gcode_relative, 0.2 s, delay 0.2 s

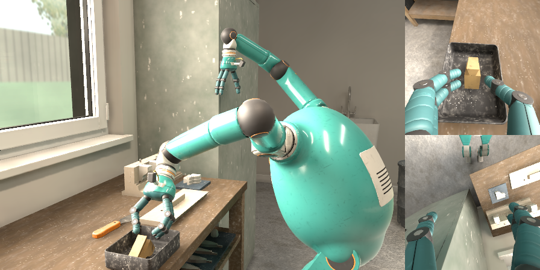R 436 -55 398, 0 0 -100, 0 100 0, 126, tips 0 -75 146, 12 74 147, -12 74 147. L 187 672 65, -22 64 -74, 95 32 0, 42, tips 0 31 145, 12 -29 146, -12 -29 146. Base. Camera -484 1278 448, 62 -77 -15, -78 -63 0

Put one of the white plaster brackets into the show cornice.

T2 G91 G1 X29.3 Y-40.5 Z9.8 A-1.1 B1.6 C-3.1 S43.2
